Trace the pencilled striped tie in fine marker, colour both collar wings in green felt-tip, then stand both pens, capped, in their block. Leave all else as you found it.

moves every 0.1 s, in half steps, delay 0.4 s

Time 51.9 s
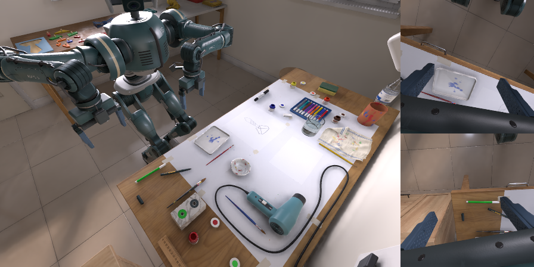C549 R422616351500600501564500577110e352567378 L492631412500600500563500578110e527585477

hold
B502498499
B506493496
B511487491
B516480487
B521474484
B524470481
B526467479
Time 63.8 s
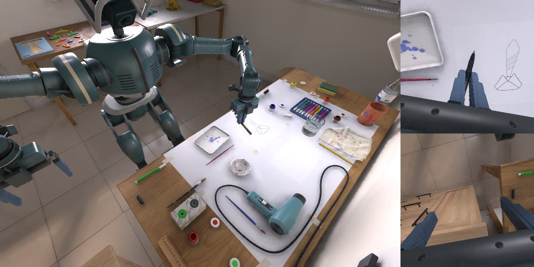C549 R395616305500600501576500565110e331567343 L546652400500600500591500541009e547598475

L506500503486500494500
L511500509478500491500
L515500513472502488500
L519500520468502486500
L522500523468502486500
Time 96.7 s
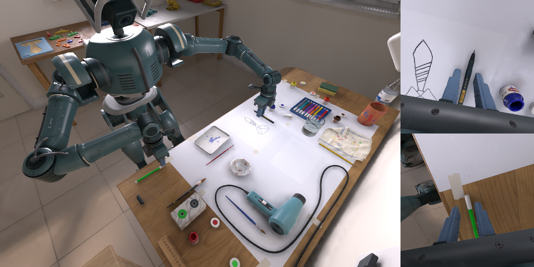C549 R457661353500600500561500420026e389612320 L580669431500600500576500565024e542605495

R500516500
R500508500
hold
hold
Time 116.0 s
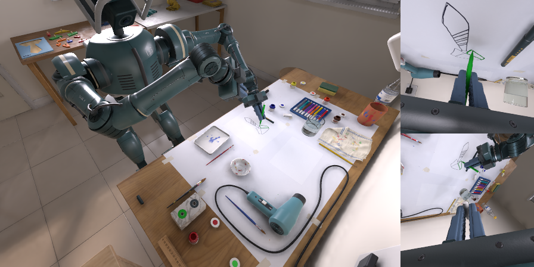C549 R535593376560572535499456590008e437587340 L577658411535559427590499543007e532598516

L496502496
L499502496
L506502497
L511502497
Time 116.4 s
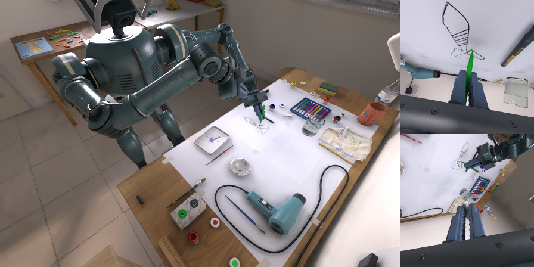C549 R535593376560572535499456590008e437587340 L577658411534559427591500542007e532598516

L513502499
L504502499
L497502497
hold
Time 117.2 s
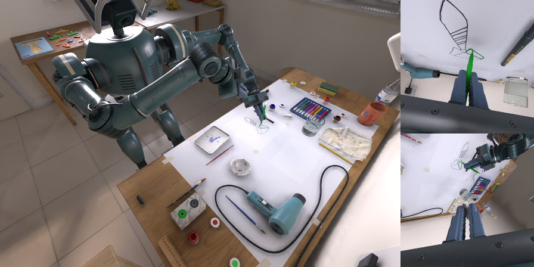C549 R535593376560572535499456590008e437587340 L577658410535559427590499543007e533598515

L492502497
L500502497
L511502497
L520502498
L521502499
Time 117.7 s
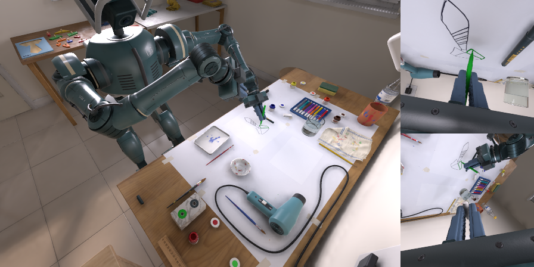C549 R535593376560572535499456590008e437587340 L577658410535559427590499543007e532598515

L507502499
L493502498
L483502497
L482502498
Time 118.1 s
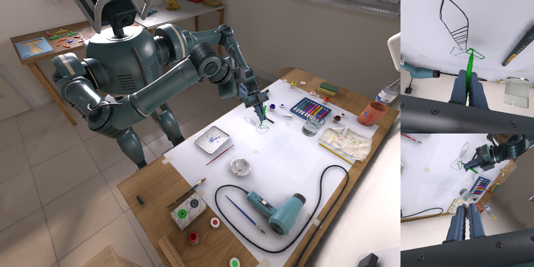C549 R535593376560572535499456590008e437587340 L578658410534559427591500542007e533599515

L499502499
L516502499
L528502501
L528502501
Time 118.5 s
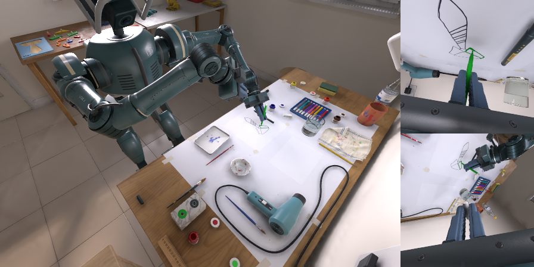C549 R535593376560572535499456590008e437587340 L578658409535559427590499543007e533599515

L510502499
L486502497
L473502495
L473502495
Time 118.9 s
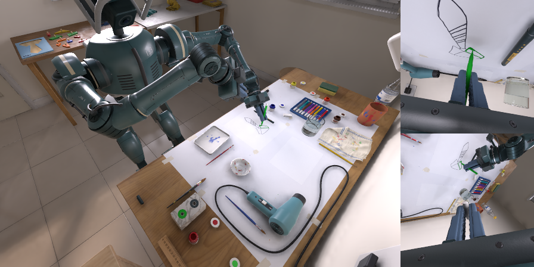C549 R535593376560572535499456590008e437587340 L579658409534559427591500542007e533599514

L496502498
L520502501
L537502501
L535502499
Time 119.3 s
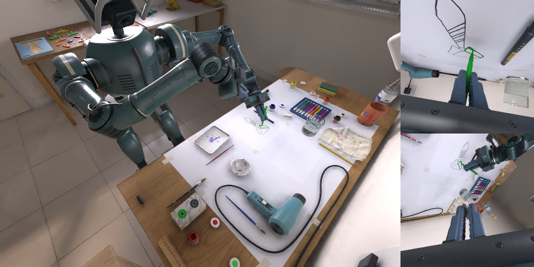C549 R535593376560572535499456590008e437587340 L578658409535559427590499543007e533599514

L510502499
L482502498
L465502495
L465502495
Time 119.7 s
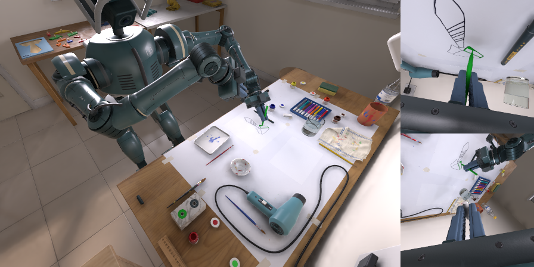C549 R535593376560572535499456590008e437587340 L580658409534559427591500542007e533600514

L489502497
L513502499
L525502501
L530502502
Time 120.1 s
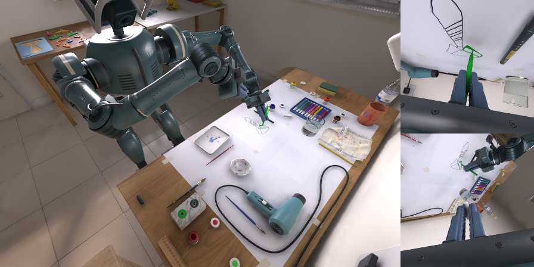C549 R535593376560572535499456590008e437587340 L579658409535559427590499543007e533600514

L532502502
L528502501
L507502499
L487502498
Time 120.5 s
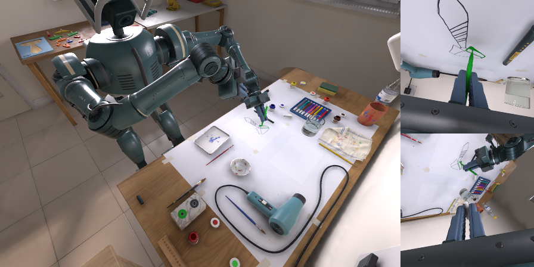C549 R535593376560572535499456590008e437587340 L579658408534559427591500543007e533600514

L473502498
L469502496
L468502495
L473502495
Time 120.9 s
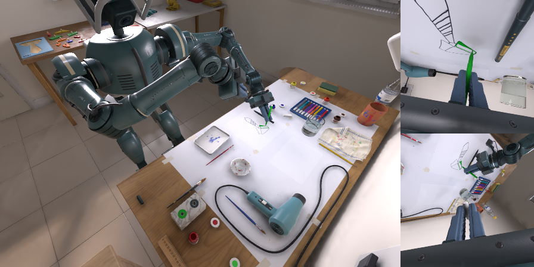C549 R535593376560572535499456590008e437587340 L584658409535559427590500543007e534601513

L496502498
L518502499
L534502501
L535502502
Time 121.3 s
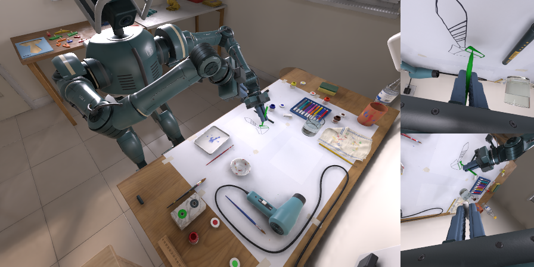C549 R535593376560572535499456590008e437587340 L578658408535559427590499543007e533600514

L535502502
L531502501
L508502500
L483502500
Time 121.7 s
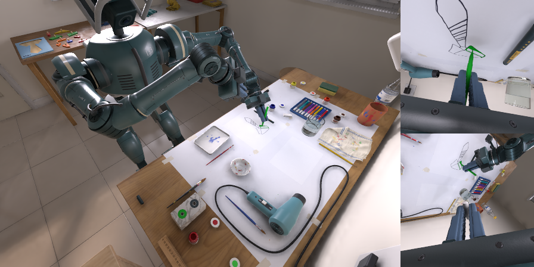C549 R535593376560572535499456590008e437587340 L580658408534559427591500542007e534601513

L469502496
L465502495
L465502495
L469502496
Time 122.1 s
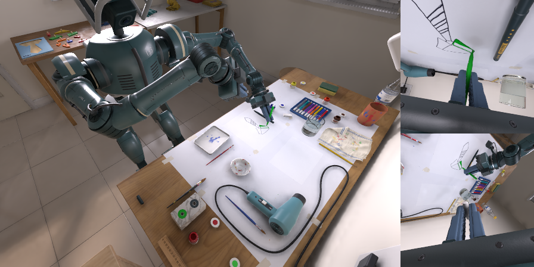C549 R535593376560572535499456590008e437587340 L585658408535559427590500543007e534602512

L493502498
L518502499
L534502501
L537502501
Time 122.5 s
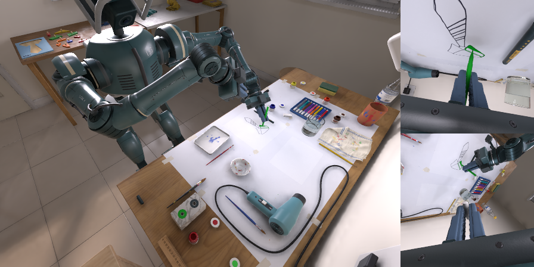C549 R535593376560572535499456590008e437587340 L579658408535559427590499543007e533601513

L537502504
L532502502
L508502500
L480502497
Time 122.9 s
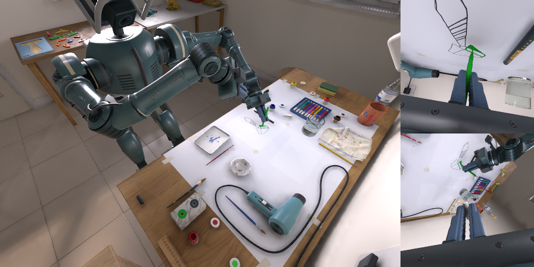C549 R535593376560572535499456590008e437587340 L580658407534559427591500542007e534601513

L466502496
L463502496
L465502495
L468502495
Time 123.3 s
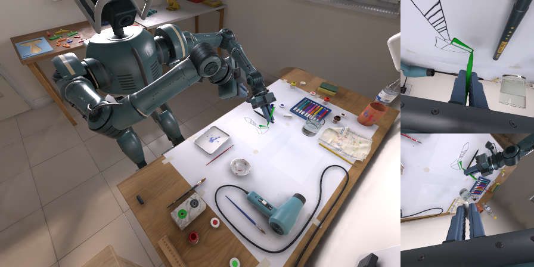C549 R535593376560572535499456590008e437587340 L586658408535559427590500543007e534602512

L493502498
L517502500
L534502501
L538502502
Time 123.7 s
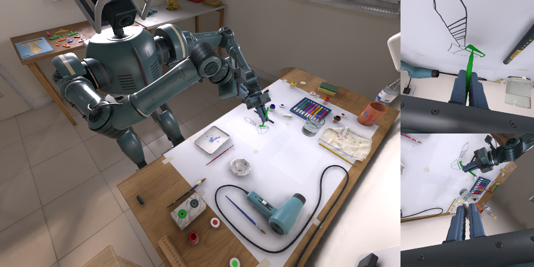C549 R535593376560572535499456590008e437587340 L579658407535559427590499543007e534601513

L538502502
L532502502
L508502500
L482502498
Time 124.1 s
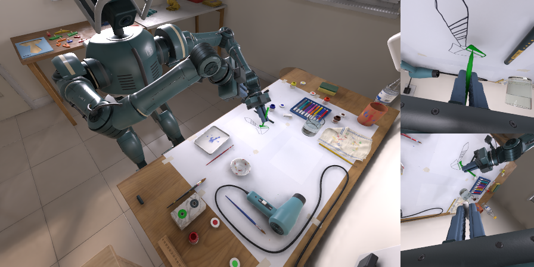C549 R535593376560572535499456590008e437587340 L580658407534559427591500542007e534601513

L468502495
L466502496
L477502497
hold
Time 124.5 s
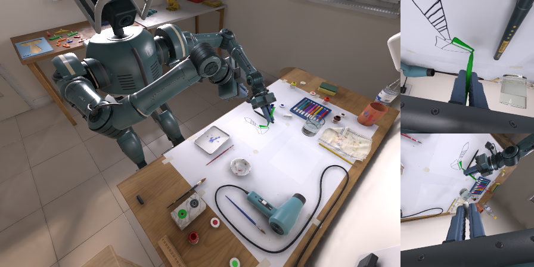C549 R535593376560572535499456590008e437587340 L586658407534559427591500543007e535602511

hold
hold
L484502498
L475502497
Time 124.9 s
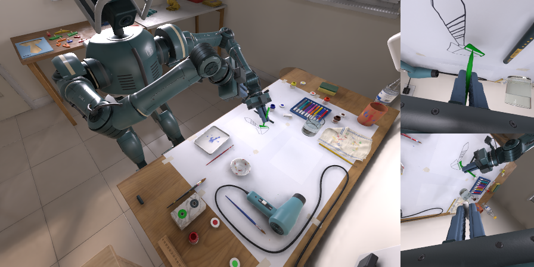C549 R535593376560572535499456590008e437587340 L580658407535559427590499543007e534601513

L492502497
L517502500
L532502502
L538502502
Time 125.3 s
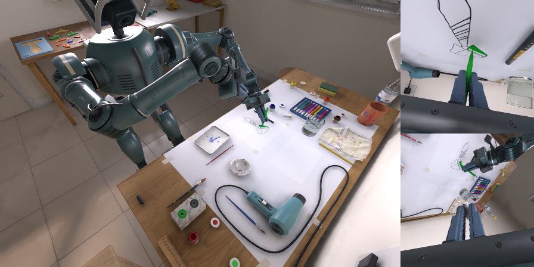C549 R535593376560572535499456590008e437587340 L578658407535559427590499543007e534601513

L538502502
L532502502
L508502500
L482502498
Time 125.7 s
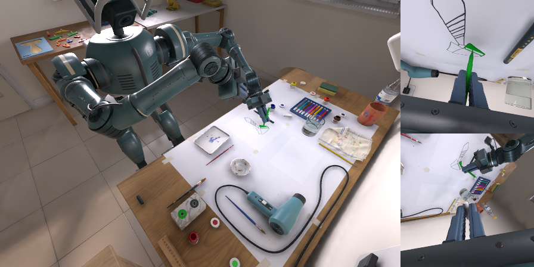C549 R535593376560572535499456590008e437587340 L581658407534559427591500542007e534602512

L468502495
L463502496
L463502496
L468502495
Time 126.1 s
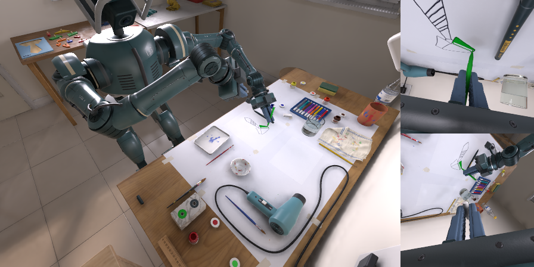C549 R535593376560572535499456590008e437587340 L585658407535559427590500543007e535603511

L492502497
L518502499
L534502501
L537502501e507498490
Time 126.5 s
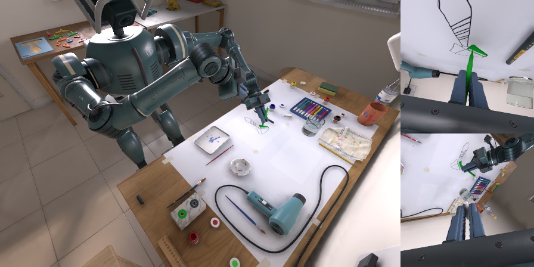C549 R535593376560572535499456590008e437587340 L578658406535559427590499543007e534602513

L537502504
L534502504
L511502500
L489500497
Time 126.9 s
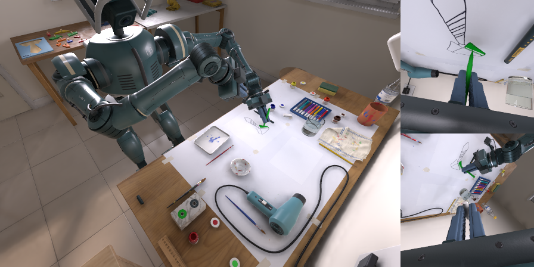C549 R535593376560572535499456590008e437587340 L582658406534559427591500543007e534602512

L475500497
L472500496
L475500497
L477500497
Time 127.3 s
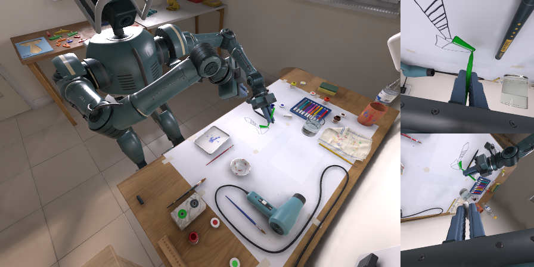C549 R535593376560572535499456590008e437587340 L586658406535559427590500543007e535602510

L496500498
L514500500
L523500501
L525500501
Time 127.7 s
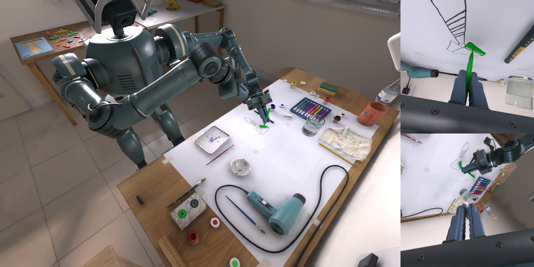C549 R535593376560572535499456590008e437587340 L580658406535559427590500543007e535601512

L527500502
L524500502
L513500499
L500500497
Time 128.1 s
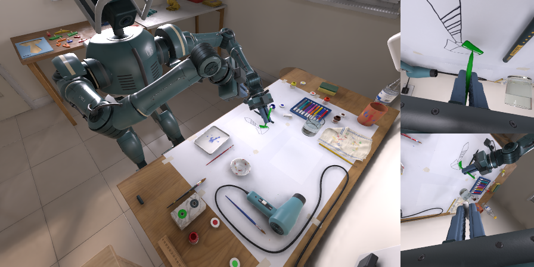C549 R535593376560572535499456590008e437587340 L583658406534559427590500543007e535602511

L496498498
L496494498
L486492488
L474494475
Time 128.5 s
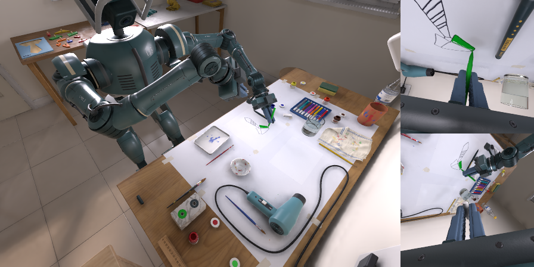C549 R535593376560572535499456590008e437587340 L587658406535559427590500543007e536602510

L467498471
L467500471
L467500471
L468502472
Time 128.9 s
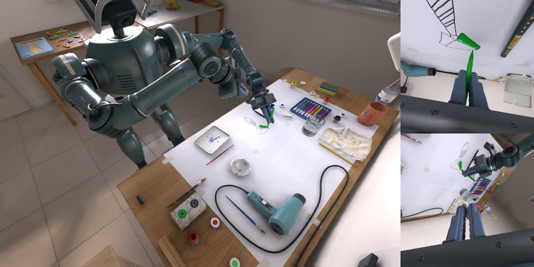C549 R535593376560572535499456590008e437587340 L584657404535559427590500543007e536602510

L481504485
L492504494
L500506500
hold
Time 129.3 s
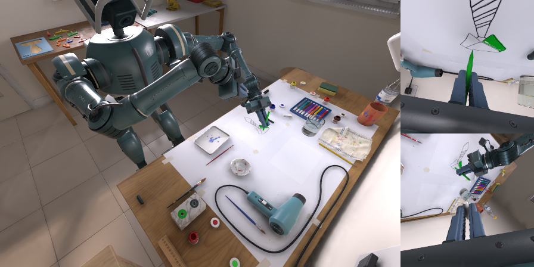C549 R535593376560572535499456590008e437587340 L577657397535559427590500543007e537605507

L500504500
hold
hold
hold
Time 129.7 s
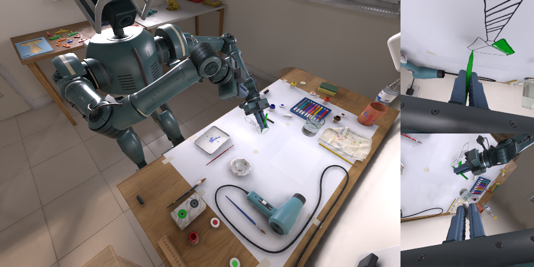C549 R535593376560572535499456590008e437587340 L575658396535559427590500543007e537607506

hold
hold
L500502500
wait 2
L500500500
L501496499
L503496497
L504498493
L503502494
L501504499
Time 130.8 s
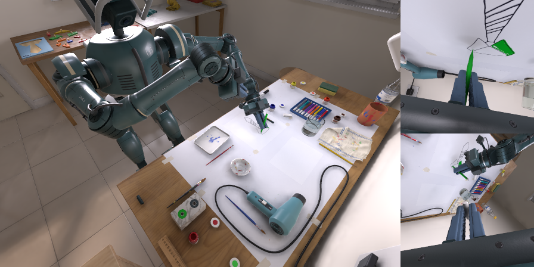C549 R535593376560572535499456590008e437587340 L575658396535559427590500543007e537607506

L497502500
L493502501
L490502501
L490502501
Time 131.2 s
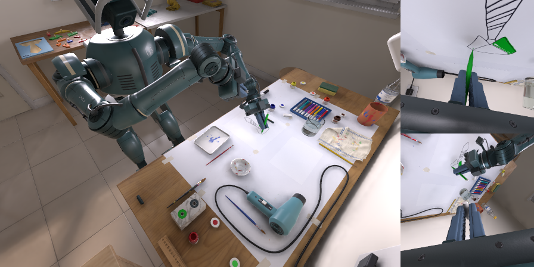C549 R535593376560572535499456590008e437587340 L576658395535559427590500543007e537607505

L491502503
L493502504
L496502504
L497502506
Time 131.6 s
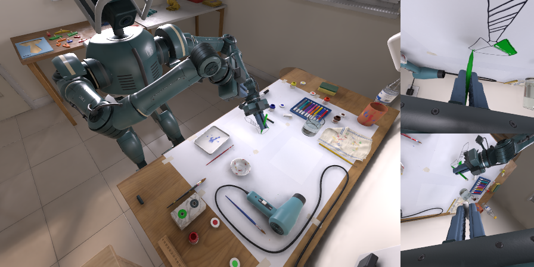C549 R535593376560572535499456590008e437587340 L575658395535559427590500543007e537607506

L498502510
L498502516
L498502518
L497502520
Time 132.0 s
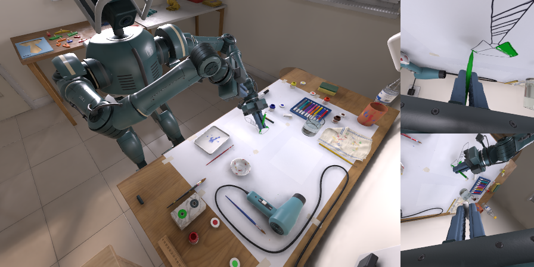C549 R535593376560572535499456590008e437587340 L573658396535559427590500543007e537607507

L497502520
L497502520
L495502518
L495502515
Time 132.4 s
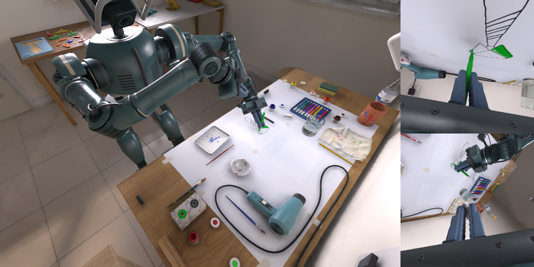C549 R535593376560572535499456590008e437587340 L573658399535559427590500543007e536605509

L495502513
L497502508
L500498506
L501496499
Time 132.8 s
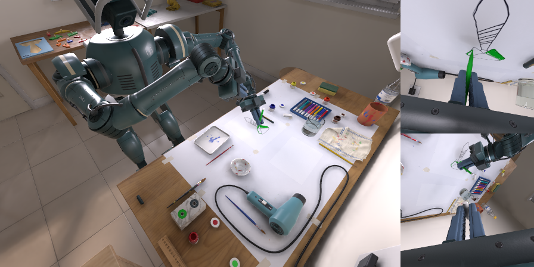C549 R535593376560572535499456590008e437587340 L572658403535559427591500543007e534602512

L509494480
L517494462
L520498457
L519498459
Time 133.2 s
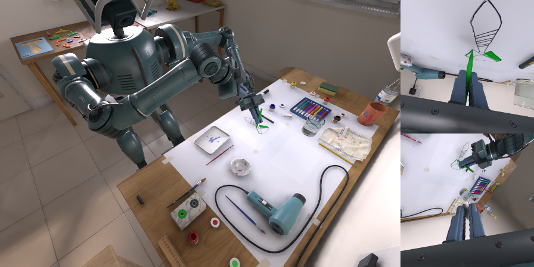C549 R535593376560572535499456590008e437587340 L571658405535559427590500543007e534601513

L512500475
L504502490
L501504499
L499506501
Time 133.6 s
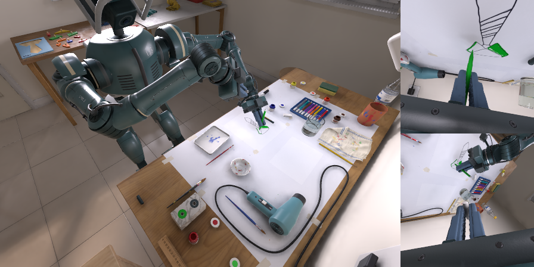C549 R535593376560572535499456590008e437587340 L574657398534559427591500543007e536605508

L498504504
L501502507
L501502510
L501502516
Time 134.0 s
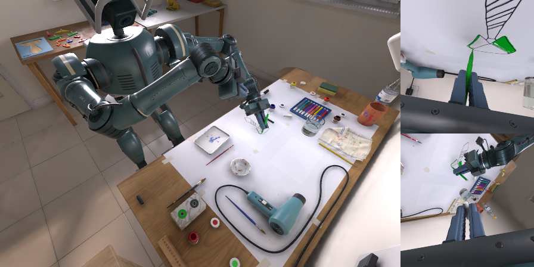C549 R535593376560572535499456590008e437587340 L576658395535559427590500543007e537608505

L501502518
L501502518
L502502520
L502502520
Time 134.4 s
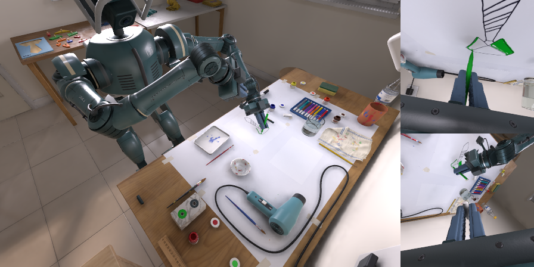C549 R535593376560572535499456590008e437587340 L576658396535559427590500543007e537607506

L502502517
L502502514
L503502509
L503502506
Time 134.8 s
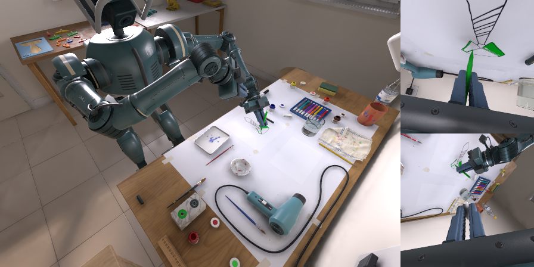C549 R535593376560572535499456590008e437587340 L576658400535559427590500543007e536604509

L500502506
L496502504
L491502503
L489502503
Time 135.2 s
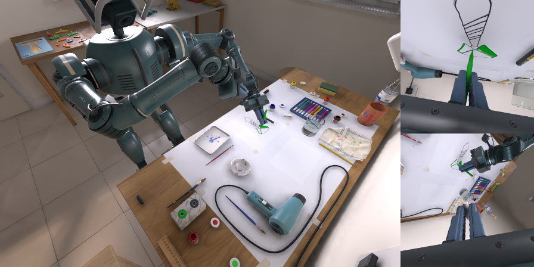C549 R535593376560572535499456590008e437587340 L576658403534559427591500542007e535603511

L487502501
L486502502
L484502501
L487502501
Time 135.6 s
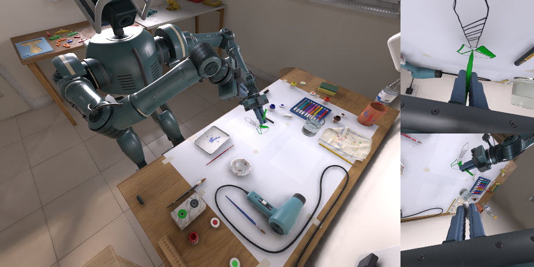C549 R535593376560572535499456590008e437587340 L576658404535559427590499543007e534602512

L490502501
L492502500
hold
hold
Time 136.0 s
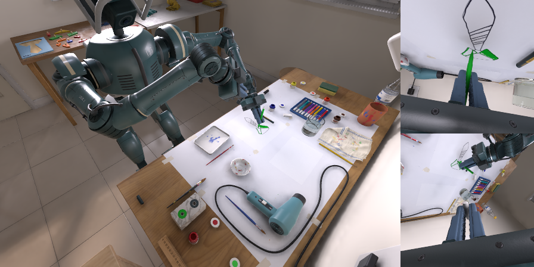C549 R535593376560572535499456590008e437587340 L573658405535559427590499543007e534601513

L501502499
L503502500
L502502496
L499502493500498500500
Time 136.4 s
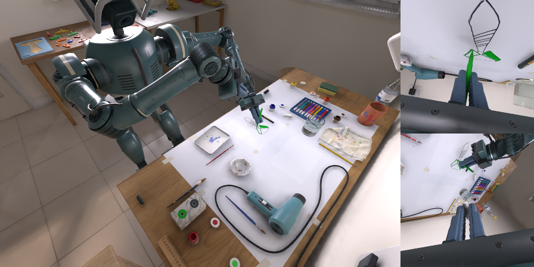C549 R535593376560572535499456590008e437587340 L572658405535559427590499543007e534601513

L503502497
L508502503
L504502499
L497502491
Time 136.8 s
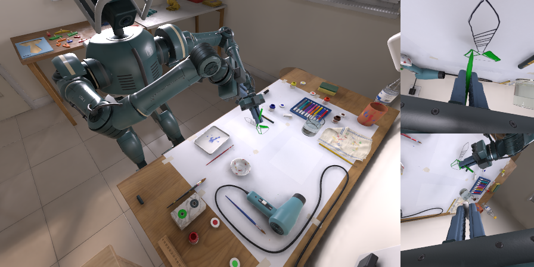C549 R535593376560572535499456590008e437587340 L572658405534559427591500543007e534601513

L499502493
L504502499
L508502503
L510502504
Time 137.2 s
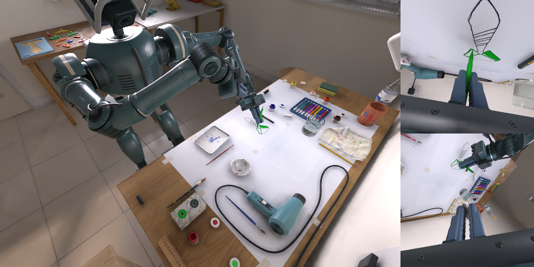C549 R535593376560572535499456590008e437587340 L572658405535559427590500543007e534601513

L504502502
L500502497
L499502496
hold
